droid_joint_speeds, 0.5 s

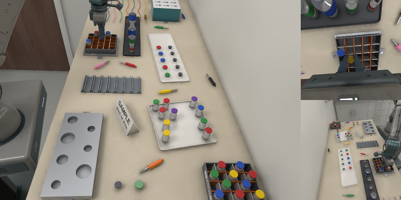R joints -47 39 7 86 -4 55 64, 421 451 49, -1 1 -100, -17 -99 -1, 20. Torso joints 477. Camera 404 -495 587, 20 66 -72, 97 -22 7

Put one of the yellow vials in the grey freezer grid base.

[0.00, -0.01, 0.00, 0.01, 0.00, -0.01, 0.00, 0.72, 0.000]
